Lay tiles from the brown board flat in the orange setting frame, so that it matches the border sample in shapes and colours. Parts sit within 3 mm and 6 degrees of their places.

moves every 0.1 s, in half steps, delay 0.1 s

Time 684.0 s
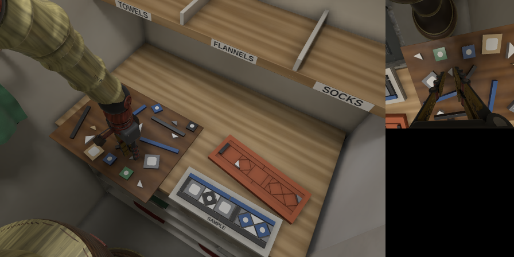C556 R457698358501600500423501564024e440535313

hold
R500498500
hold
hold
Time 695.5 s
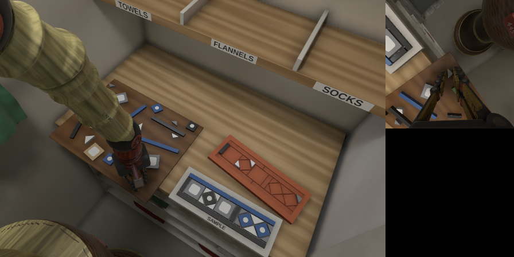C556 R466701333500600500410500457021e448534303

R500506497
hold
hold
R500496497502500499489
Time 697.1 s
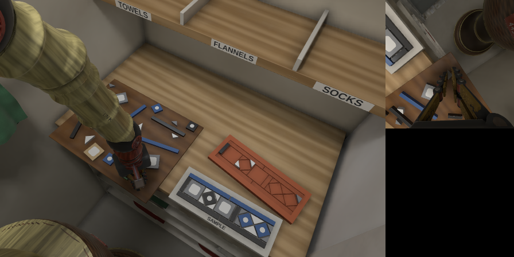C556 R468698333500600500409500459010e448532300

R564470518500540500500
R586484523498554501500
R598496528498562501500
R604498529499566498500
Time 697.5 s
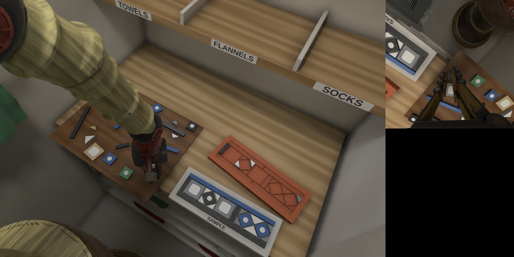C556 R484695338499600500400499494010e456532300

R604498529499566498500
R604496529500566497500
R602496530500566497500
R602496530500566497500
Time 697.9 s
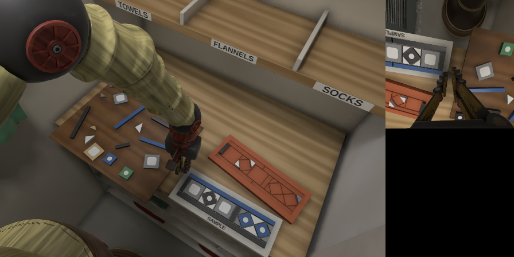C556 R507695345499600500409499542010e467538302

R604498529502566499500
R604498529500566500500
R602496530499566498500
R602496530500566497500
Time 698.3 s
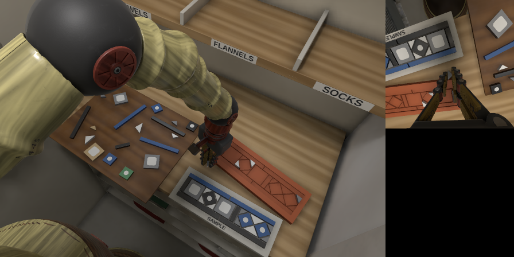C556 R529695352499600500440500580010e478546305

R599500530500564497500
R595502528500562497500
R581504524500552497500
R564504518500542497500
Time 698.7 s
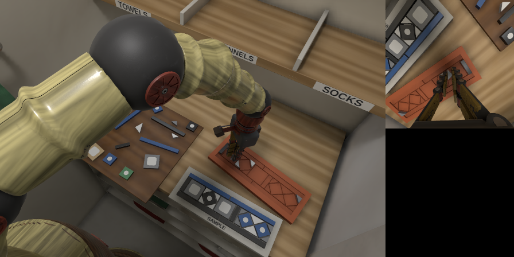C556 R549696357499600500481500598010e488556308

R539504512500526497500
R518504506502514499500
R504502502502506499500
R499500498
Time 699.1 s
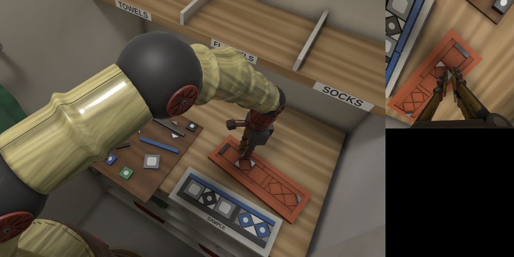C556 R555697359499600500495500600010e492560309

hold
hold
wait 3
R496496501
hold
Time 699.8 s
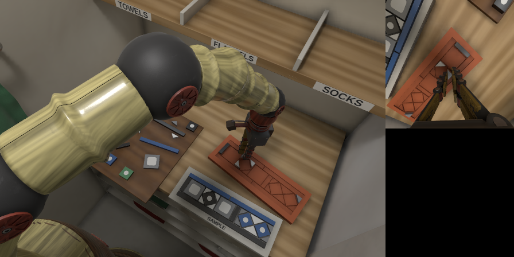C556 R555698359500600500494500600010e492560309

hold
R496496498
hold
R497498500
R497506500
R497512500
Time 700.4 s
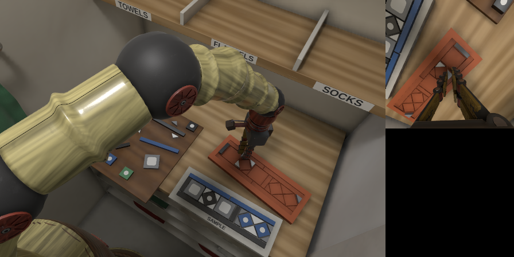C556 R555698359500600500494500600010e492560309

R497514500
R497510500
hold
hold
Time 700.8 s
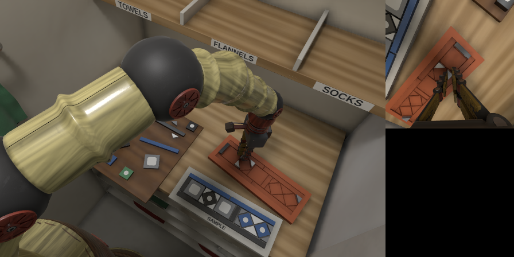C556 R555701360500600500494500600010e492562310

hold
R499498498500500500506
hold
hold
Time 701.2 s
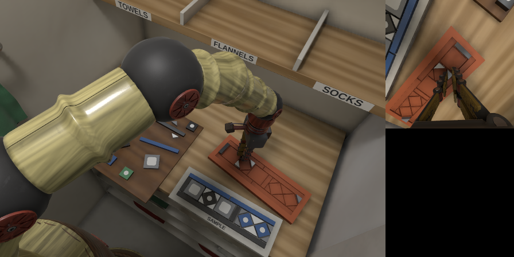C556 R555701359499600500494500600011e493563310

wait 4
R497496500
hold
hold
R497486500
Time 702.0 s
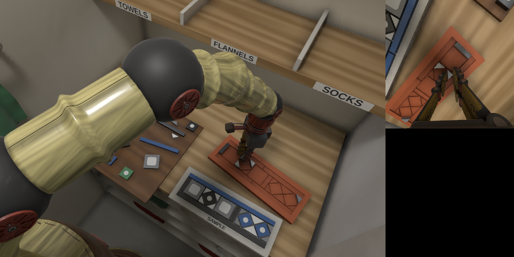C556 R555701359499600500494500600016e493562310

R494476499502498499500
R480466511502490499500
R459464523500478500504
R429472543499462498500
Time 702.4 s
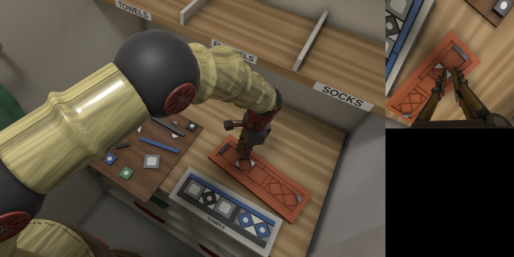C556 R551696362500600501487499599016e489558310

R405486557499448498500
R388494566498438501500
R388496568501436502500
R388496568501436502500
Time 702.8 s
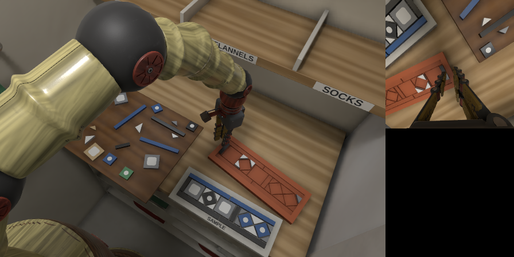C556 R530694376500600500447500585020e477554317

R385496568501436502500
R386496570501434502500
R388496568501434502500
R388496568501436502500
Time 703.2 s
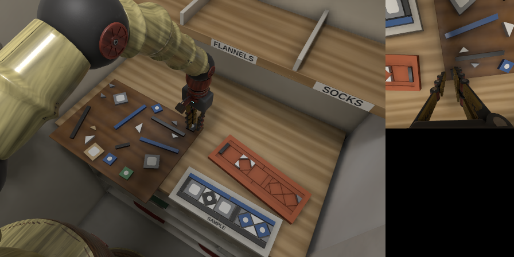C556 R506694391500600500413501550020e465552325

R388496568501436502500
R389496570501434502500
R389496570501434502500
R390496567501436502500
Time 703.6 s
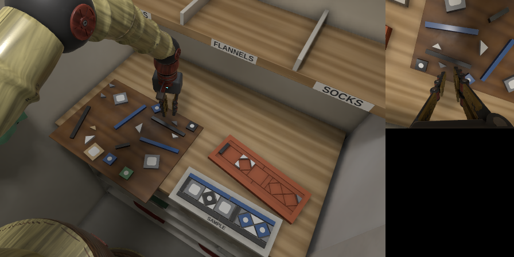C556 R482694406501600500400501504020e452554333

R388498566501436502500
R390496567501436502500
R390496567501436502500
R391496569503436503500
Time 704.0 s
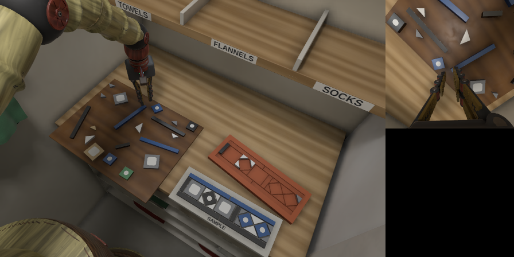C556 R457694421501600499409501458020e439558341

R390498567503436503500
R392498567501436502500
R397502564501440502500
R411504555501448502500
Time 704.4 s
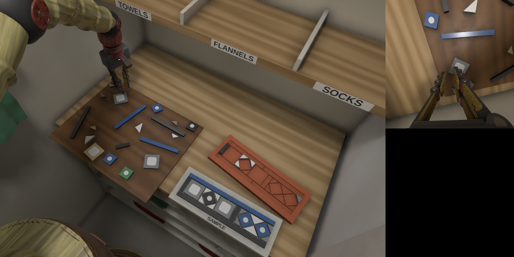C556 R434695436501600499438500421020e427566349

R430508541501458502500
R456508525501474502500
R478506511503486503500
R494504502
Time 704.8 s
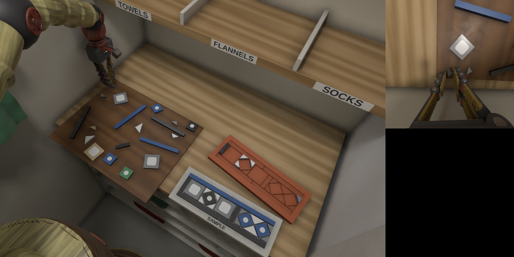C556 R423697443500600499457499409020e421572352

R500502497503500500500
hold
hold
hold
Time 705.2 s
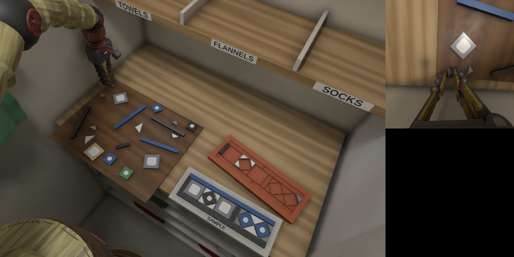C556 R423698443500600500458500409020e421572352

R500496497
hold
R503496495
hold
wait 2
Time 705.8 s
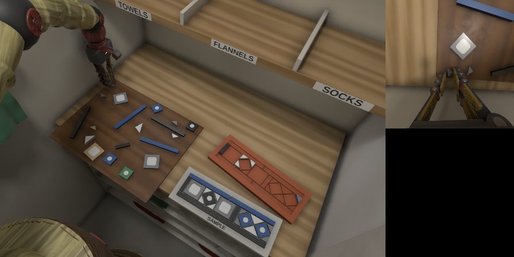C556 R423698442500600500458500409020e421572352

R503506497
R505516496500502500500
R505518496
R502512499
hold
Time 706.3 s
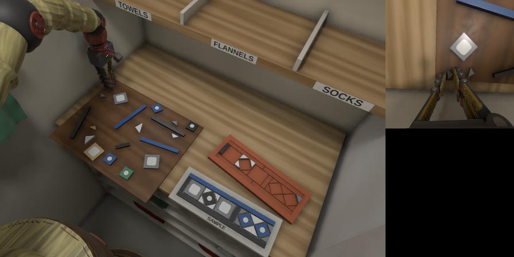C556 R424702442500600500457500410020e421575353

hold
R500496497500500500489
hold
hold
